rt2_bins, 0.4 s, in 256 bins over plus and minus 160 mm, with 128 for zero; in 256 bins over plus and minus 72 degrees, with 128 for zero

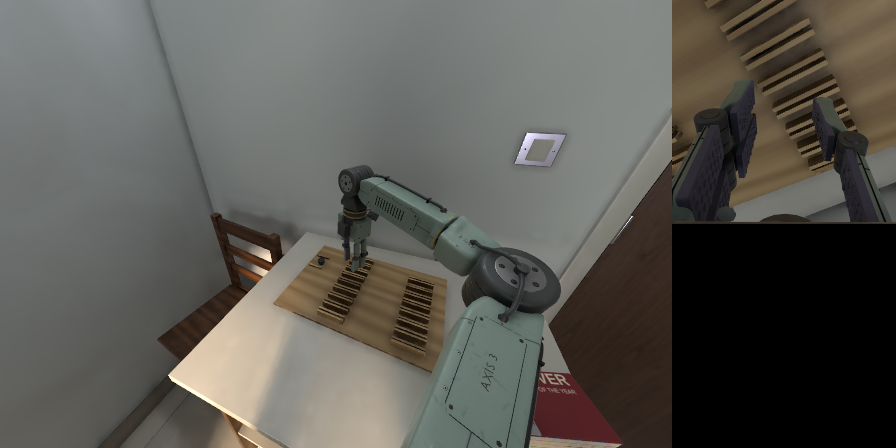R 775 74 121, -1 0 -100, 68 74 -1, 42. Base. Camera 245 18 552, 85 17 -50, 20 -98 0

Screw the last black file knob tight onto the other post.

0 168 186 112 128 128 157 166 128 128 128
